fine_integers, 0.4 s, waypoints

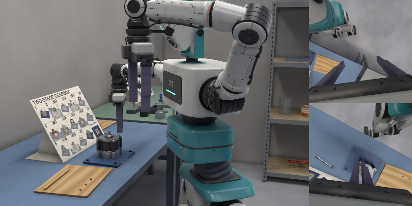R 265 -353 978, 0 0 -100, 29 96 0, 9. L 337 284 1225, 0 0 -100, 0 100 0, 128. Base. Camera 610 1371 1450, -27 -94 -20, -96 28 0
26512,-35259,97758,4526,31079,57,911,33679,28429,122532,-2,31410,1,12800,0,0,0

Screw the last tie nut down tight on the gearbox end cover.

26506,-35350,97737,-6110,30783,-42,22,33674,28428,122507,-2,31413,-5,12800,-2,4,-2
